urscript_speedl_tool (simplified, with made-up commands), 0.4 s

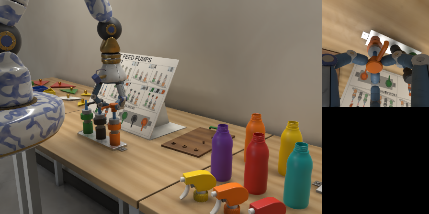R -154 304 1080, 0 100 1, -61 0 79, 28, tips 0 -24 130, 18 10 130, -18 10 131. Base. Camera 435, 0 27 96, 100 1 0

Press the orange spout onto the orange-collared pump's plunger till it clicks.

speedl(in_tool([-0.011, -0.004, -0.082, 0.00, 0.00, 0.12]), a=5)
rq_move(178)
set_thumb([0.000, -0.011, 0.007])
set_index([0.022, 0.013, 0.006])
set_middle([-0.018, 0.010, 0.003])
set_base([0.000, 0.000, 0.000])
